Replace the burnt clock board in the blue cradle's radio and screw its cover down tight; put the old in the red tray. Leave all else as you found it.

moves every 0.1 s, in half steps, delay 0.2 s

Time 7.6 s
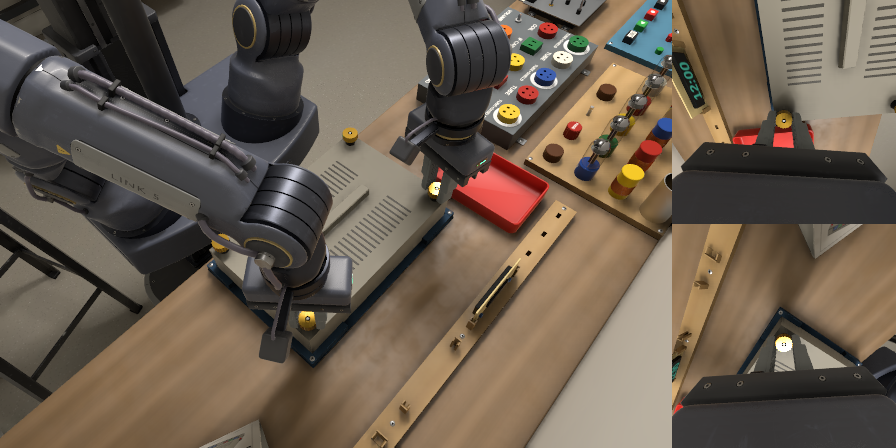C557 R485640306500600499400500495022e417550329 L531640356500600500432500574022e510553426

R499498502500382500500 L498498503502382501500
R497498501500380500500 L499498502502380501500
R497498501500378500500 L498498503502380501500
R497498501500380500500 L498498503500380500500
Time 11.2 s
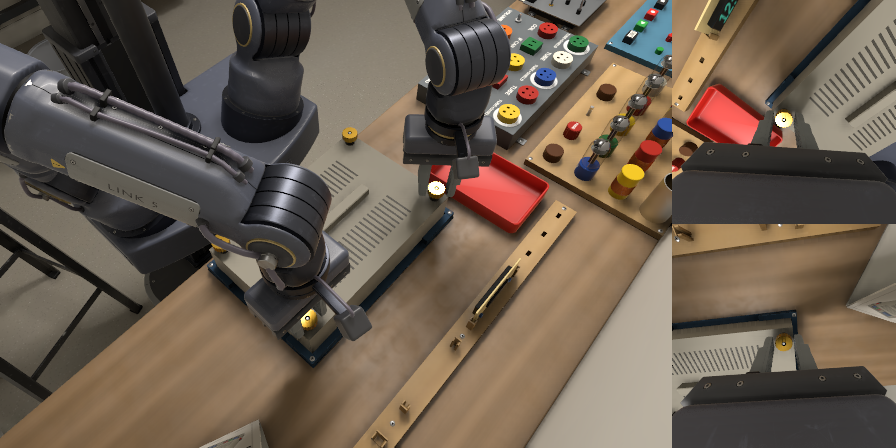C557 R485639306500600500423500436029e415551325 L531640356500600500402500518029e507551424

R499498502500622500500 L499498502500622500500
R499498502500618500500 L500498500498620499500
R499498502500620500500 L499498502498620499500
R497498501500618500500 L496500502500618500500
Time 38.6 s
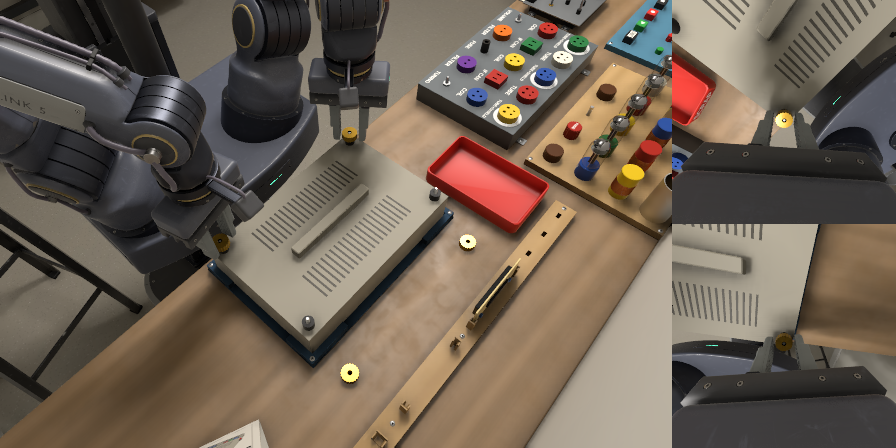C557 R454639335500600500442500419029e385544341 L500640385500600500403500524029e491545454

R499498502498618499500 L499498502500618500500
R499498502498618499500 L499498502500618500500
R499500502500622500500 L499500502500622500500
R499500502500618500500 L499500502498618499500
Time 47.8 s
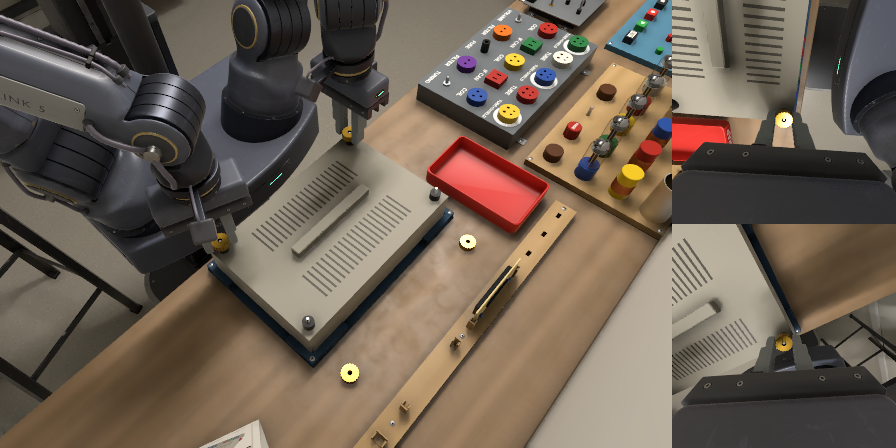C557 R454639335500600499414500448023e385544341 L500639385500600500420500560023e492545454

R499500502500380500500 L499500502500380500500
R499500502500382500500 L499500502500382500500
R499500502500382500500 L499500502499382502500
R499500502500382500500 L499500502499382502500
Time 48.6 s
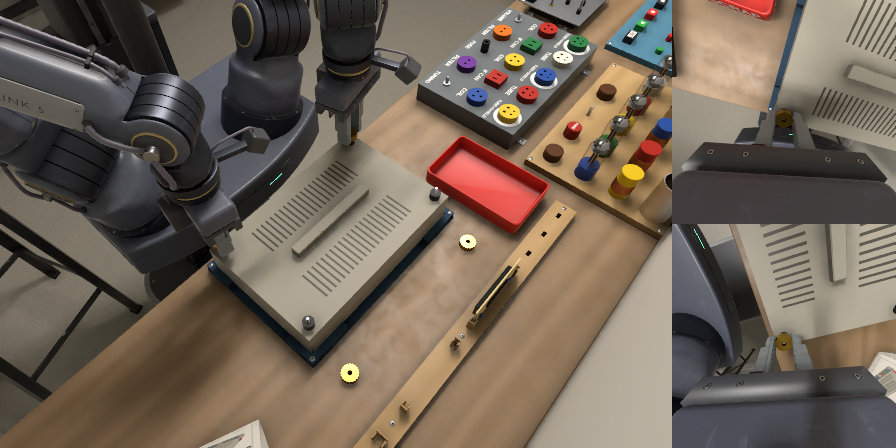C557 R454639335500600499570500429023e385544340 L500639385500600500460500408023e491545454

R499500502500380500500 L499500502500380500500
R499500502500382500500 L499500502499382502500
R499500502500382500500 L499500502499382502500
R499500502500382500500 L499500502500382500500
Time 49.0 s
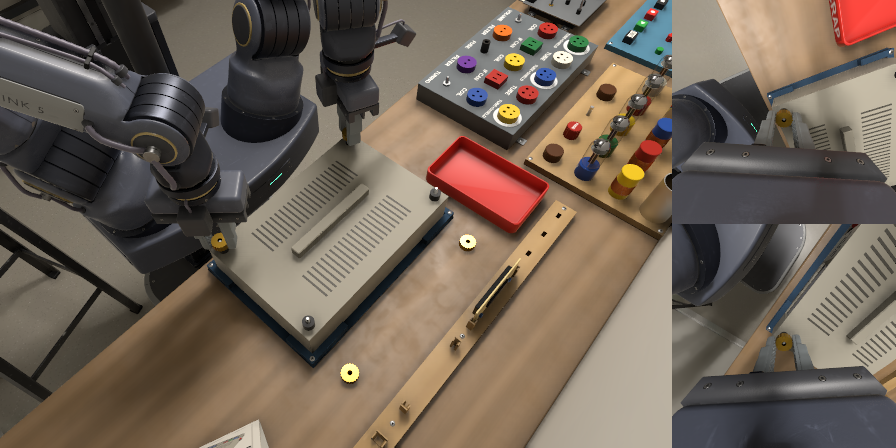C557 R454639335500600500598500522023e385544340 L500639385500600500556500417023e490544454

R499500502500386500510 L499500502500386500510
R499500502500430500506 L499500502500430500506
R499500502500476500500 L499500502500476500500
hold
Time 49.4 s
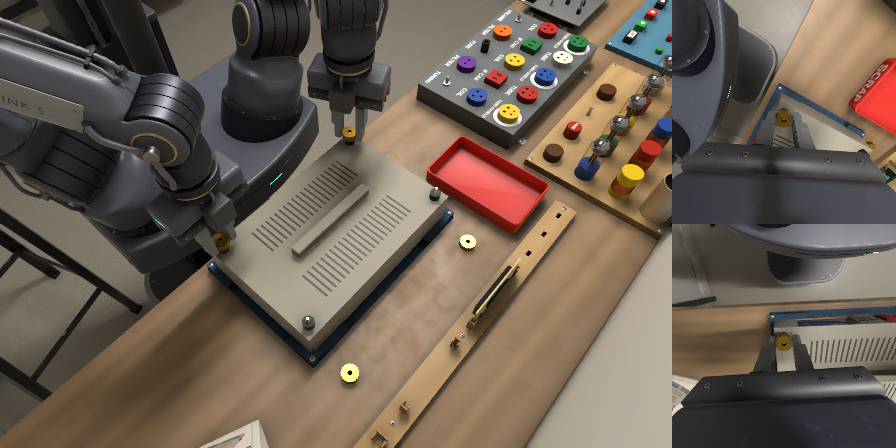C557 R454639335500600500560500580023e385544340 L500639385500600499597500475025e490544454

hold
hold
R499498502500508500500 L498498499500508500500
R499498502500550500500 L497498501500550500500
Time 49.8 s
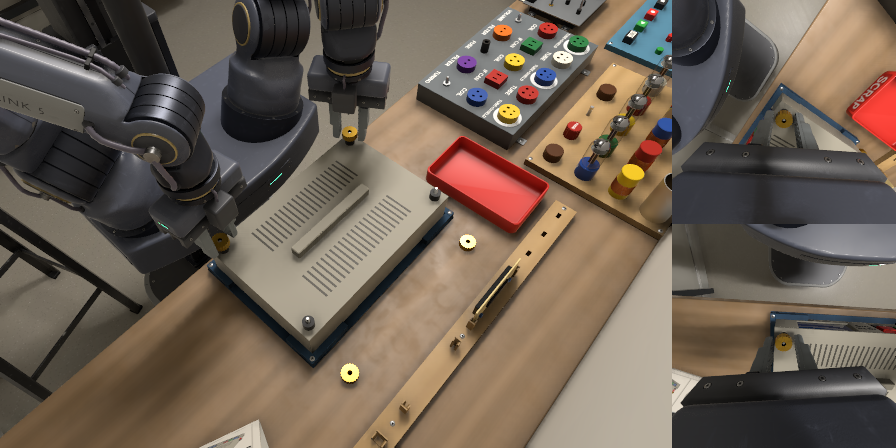C557 R454639335500600500556500583029e385544340 L500639385500600500598500479029e490544454

R497500501500594500500 L499498502500594500500
R497500501500616500500 L499498502500616500500
R499498502500618500500 L499500502498618499500
R499498502500620500500 L499500502498620499500
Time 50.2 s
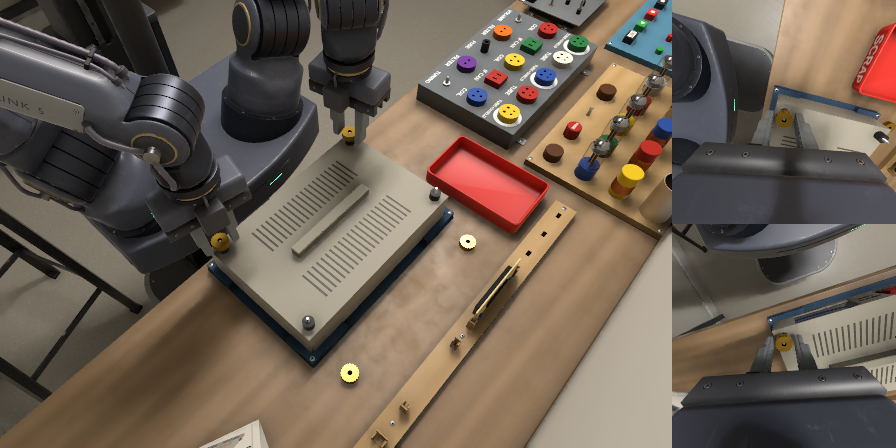C557 R454639335500600500588500548029e385544340 L500639385500600500577500436029e490544454

R499500502500618500500 L499498502500618500500
R500500500500618500500 L500498500501618498500
R500500500500620500500 L500500500500620500500
R499498502500620500500 L497500501500620500500
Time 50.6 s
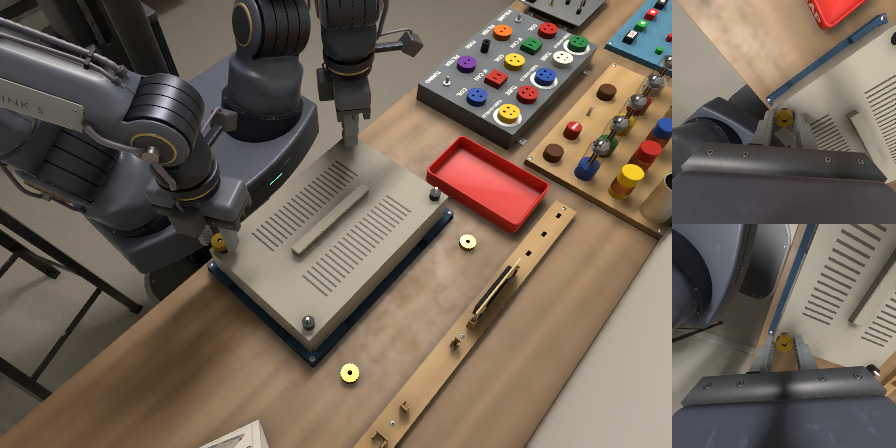C557 R454639335500600500592500462029e385544340 L500639385500600500499500400029e490544454

R499498502500620500500 L497498501500620500500
R497498501500618500500 L499498502500618500500
R499500502500618500500 L499500502500618500500
R499500502500622500500 L499500502498622499500
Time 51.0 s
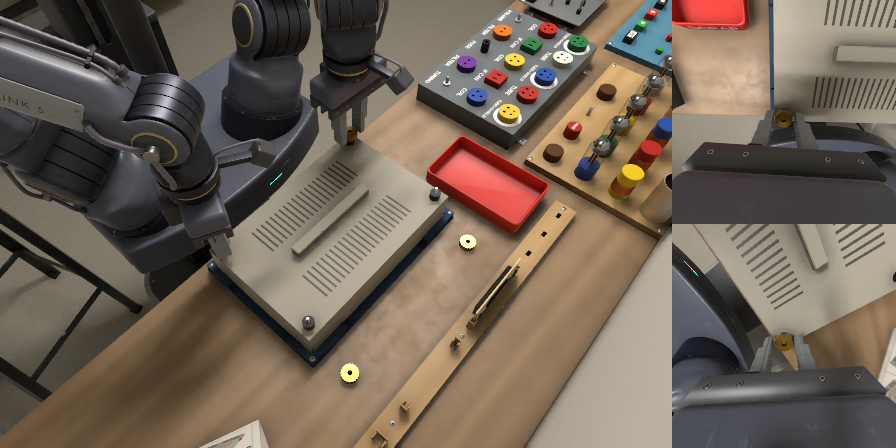C557 R454639335500600500518500402029e385544340 L500639385500600500415500447029e491545454

R499500502500620500500 L499500502498620499500
R497498501500622500500 L499498502500622500500
R499498502500620500500 L499498502501620498500
R499500502500622500500 L499500502498622499500
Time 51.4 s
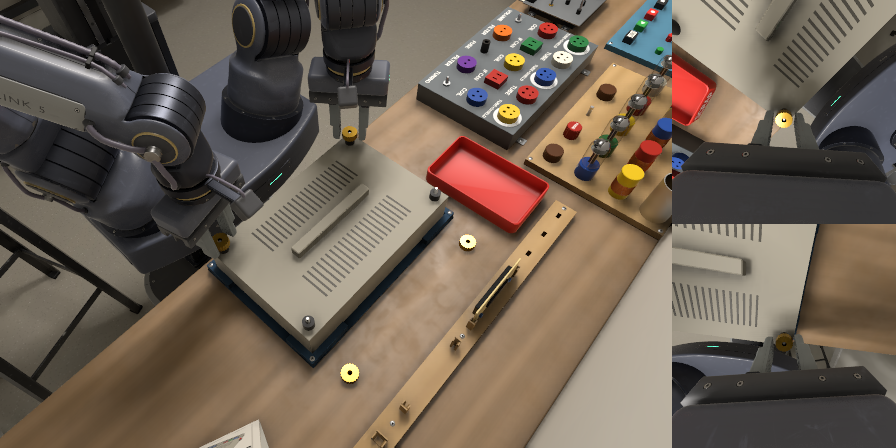C557 R454639335500600500443500418029e385544340 L500639385500600499403500523029e491545454

R499500502500620500500 L499500502500620500500
R499498502500618500500 L499498502500618500500
R500498500500620500500 L500498500498620499500
R497500501498620499500 L499498502498620499500
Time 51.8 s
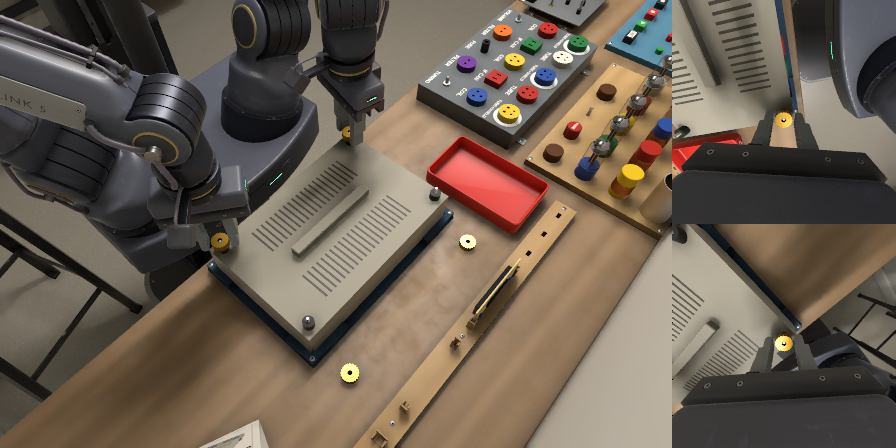C557 R454639335500600500400500505029e385544340 L500639385499600500468500595029e492545454

R497500501498612499490 L497500501501612498490
R499498502500572500500 L497500501501572498500
hold
hold
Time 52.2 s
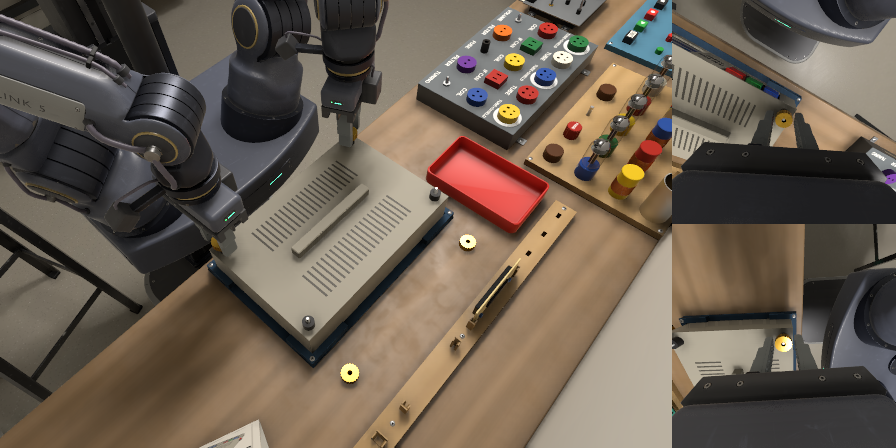C557 R454639335500600500428500570029e385544341 L500639385500600500538500593029e492545454

hold
hold
R499500502500492500495 L499498502499492502500
R499500502500450500500 L499498502499450502493
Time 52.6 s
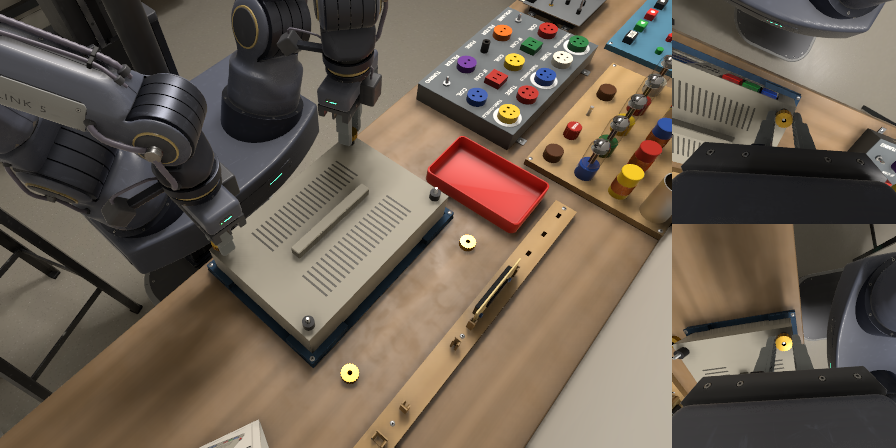C557 R454639335500600500432500573023e385544341 L500639385500600500542500591024e492545454

R499500502501406498500 L499498502500406500504
R499500502501386498500 L499498502500386500500
R499500502500380500500 L499498502500380500500
R499500502500380500500 L499498502500380500500
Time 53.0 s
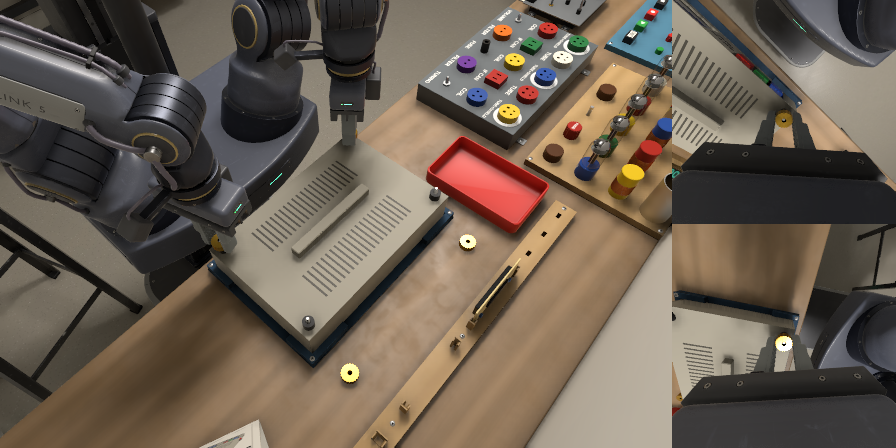C557 R454639335500600500406500534022e385544341 L500639385500600500497500600024e492545454

R499500502500378500500 L499498502500378500500
R499500502500380500500 L499498502500380500500
R499500502500378500500 L499498502500378500500
R499500502500382500500 L499498502500382500500
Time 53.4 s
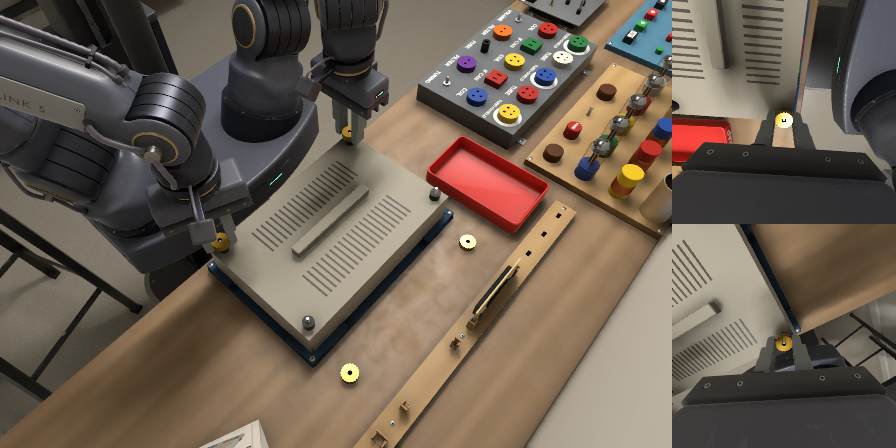C557 R454639335500600500415500447022e385544340 L500639385500600500419500559024e491545454

R499500502500382500500 L499498502500382500500
R499500502500380500500 L499498502500380500500
R499500502500380500500 L499498502500382500500
R499500502500380500500 L499498502499380502500
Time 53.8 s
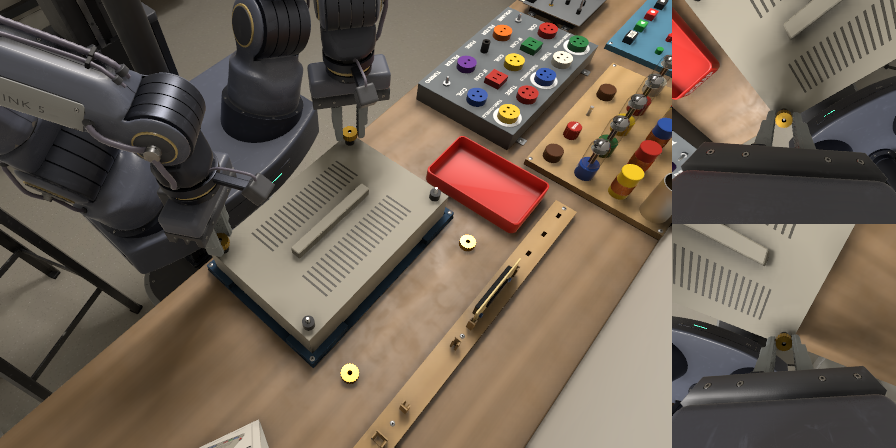C557 R454639335500600500488500401022e385544340 L500639385500600500403500474024e491545454

R499500502500380500500 L499498502499380502500
R499500502500382500500 L499498502500380500500
R499500502500380500500 L499498502500380500500
R499500502500380500500 L499498502499380502500
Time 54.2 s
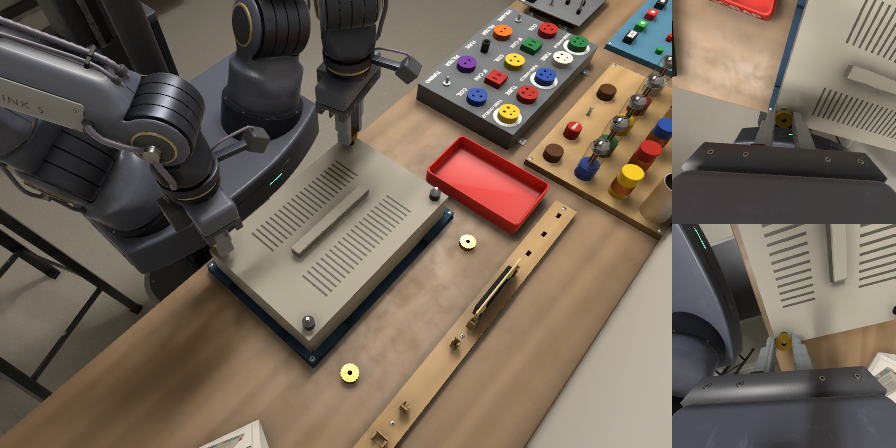C557 R454639335500600500577500436022e385544340 L500639385500600500470500405024e490544454

R499500502500378500500 L499498502499378502500
R499500502500378500500 L497498501500378500500
R499500502500378500500 L497500501500378500500
R499500502500380500500 L499500502500380500500
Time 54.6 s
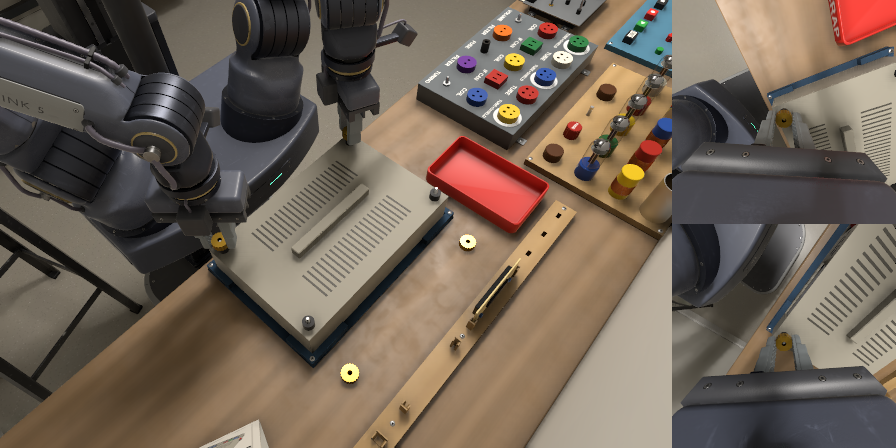C557 R454639335500600500600500510022e385544340 L500639385500600499546500411024e490544454

R499498502500388500500 L499498502500388500500
R499496502500432500500 L500496500500432500500
R499494502500472500500 L500494500
L499496502500496500500
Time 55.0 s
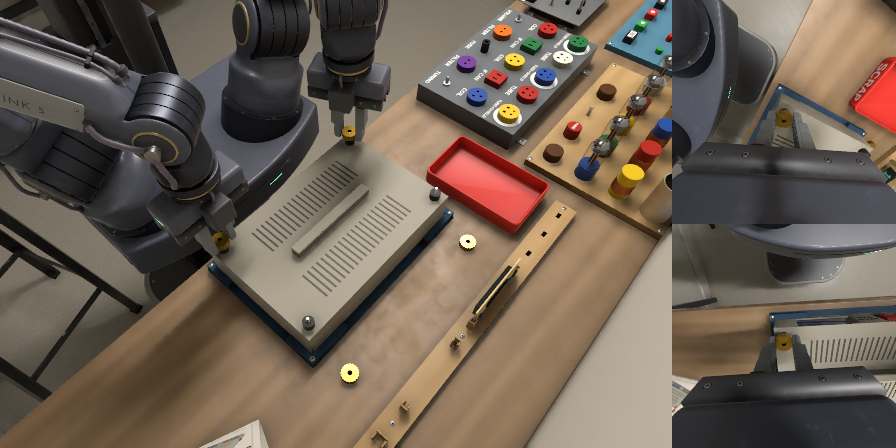C557 R454639335500600500560500580022e385544340 L500639385500600500597500474024e490544454

hold
hold
R499488502 L499488502
R498478499500508500500 L501476503500504500500
R495474490500544500500 L508474505500522500500
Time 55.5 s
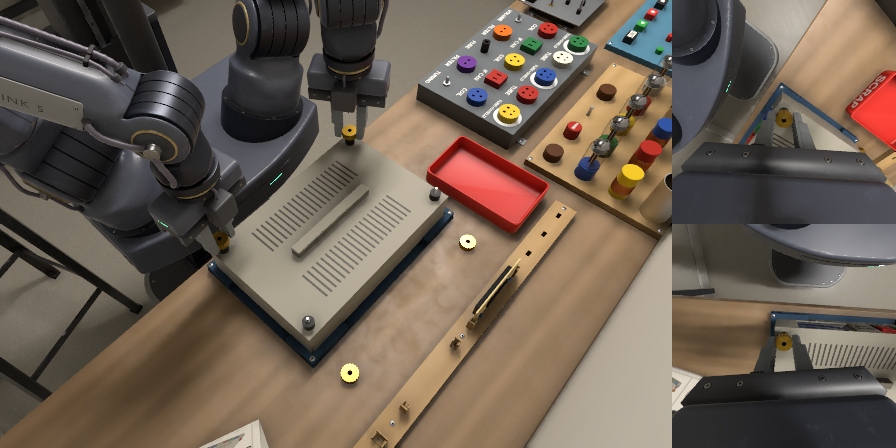C557 R454638335500600500556500583022e384544340 L500638385500600500598500479024e490544454

R490476478500582500500 L521476511500540500500
R482482458500600500500 L542484519500548500500
R478492441500604500500 L557494526500550500500
R478506441500606500500 L557506526500552500500
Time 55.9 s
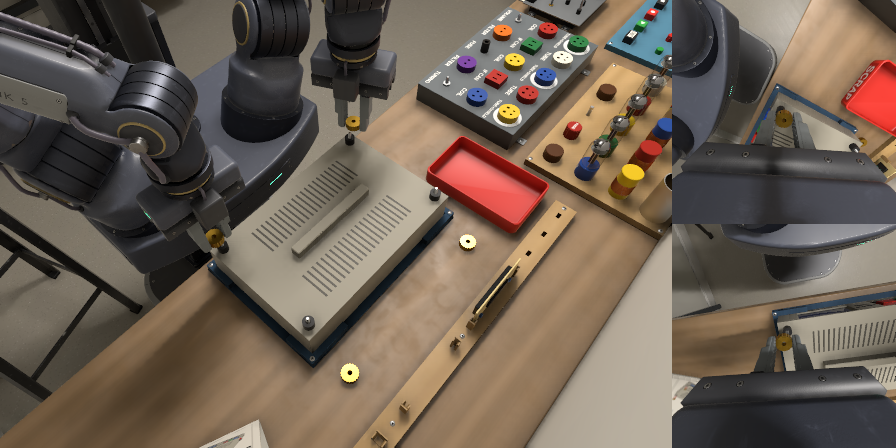C557 R453633332500600500584500554022e381545342 L504633386500600500592500460024e488544457

R481522451499604502500 L547520522501552498500
R486542463499602502500 L534542517499550497500
R490560475497602501500 L524562510500550500500
R494572487498604499500 L513574506500552500500
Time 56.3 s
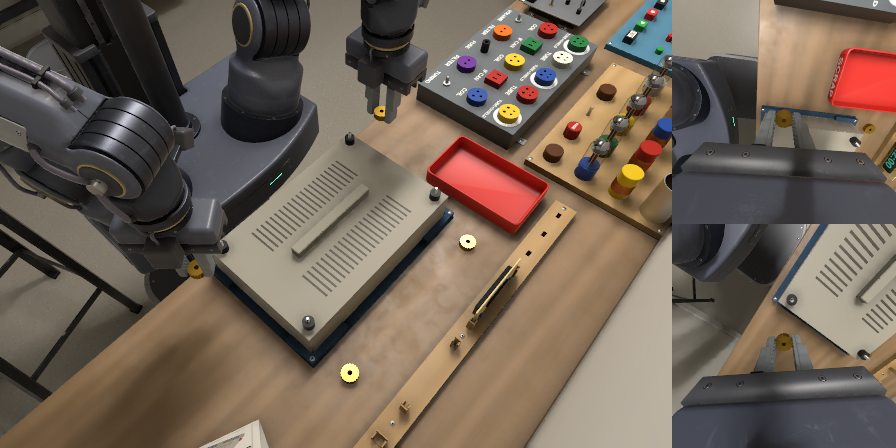C557 R449635321500600500599500487022e381545342 L514635391500600500573500432024e488545457

R498576496500602500500 L503574502498552499500
R497562501500602500500 L499560502498550499500
R498544503498594499500 L499544502500544500500e529508480
R498526503498558499500 L499526502500528500500
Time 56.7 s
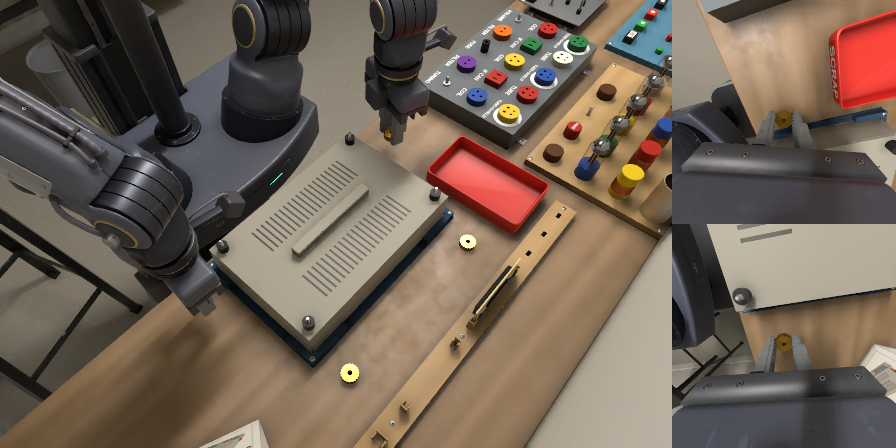C557 R448650317500600500562500422022e388545336 L518650392500600500542500409024e494545451

R499516502500520500511 L499516502500510500510
hold
L497502501
R499500502
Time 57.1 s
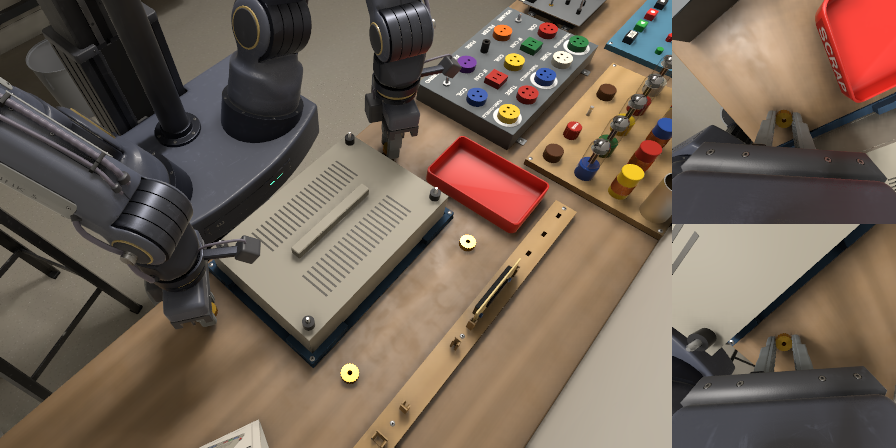C557 R448657317500600500522500402022e392546333 L518657392500600500521500402024e498546447

hold
hold
hold
hold
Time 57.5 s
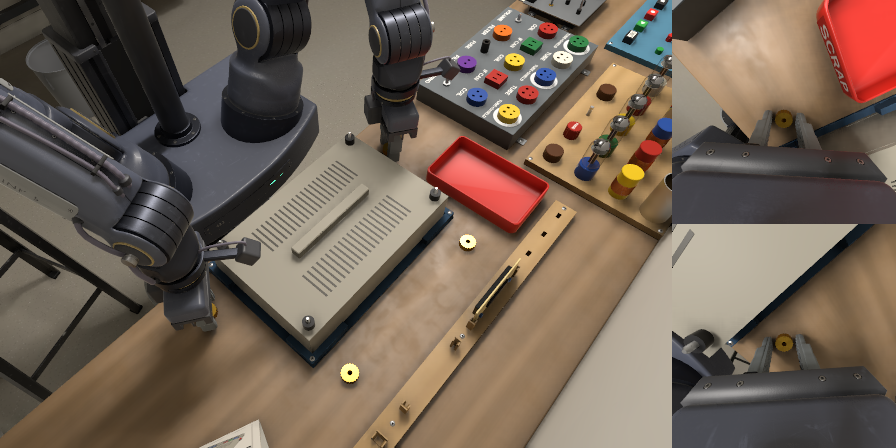C557 R448657317500600500522500402033e392546333 L518658392500600500521500402034e499546447

R500482500 L499482502
R500464500500502500500 L499464502
R498442503500512500500 L497442501498510499500
R499426506500520500493 L496424500498520499493
R503416514500524500500 L488416497500526500500
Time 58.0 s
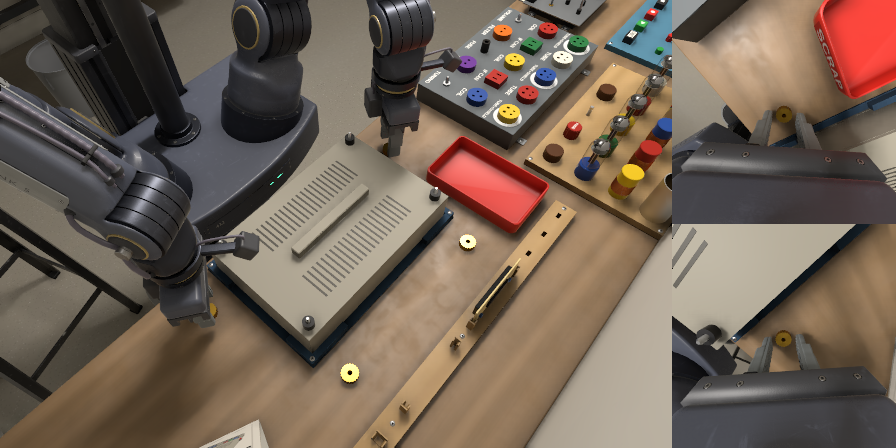C557 R448650317500600500518500402033e388545336 L517651392500600499518500402034e495545451

R507424526500524500500 L475424491502526501500
R513446539500526500500 L460446485500524500500
R517472553500526500500 L449470480500524500500
R522494563500524500500 L439494476500524500500
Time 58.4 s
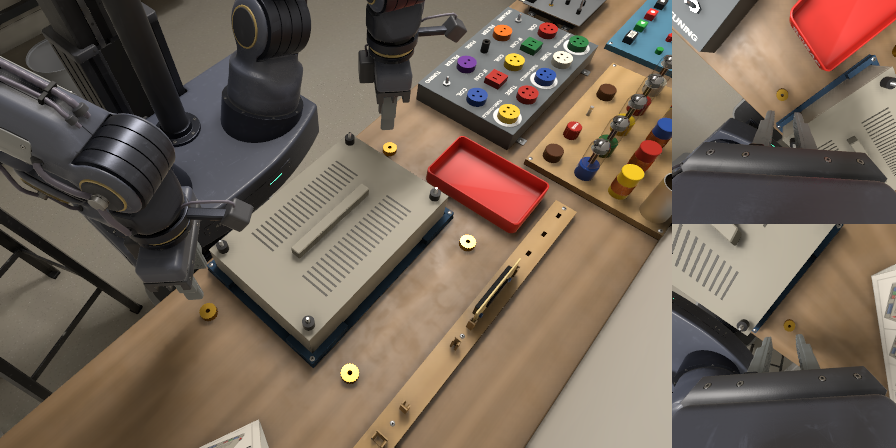C557 R450635322500600499500499400026e381545342 L512635390500600499499499400027e488545458

R522512563502524501500 L439514476500524500500
R515530545502524501500 L457528482500526500500
R507538523501524498500 L476538490500524500500
R502534508501516498500 L490534496500514500500
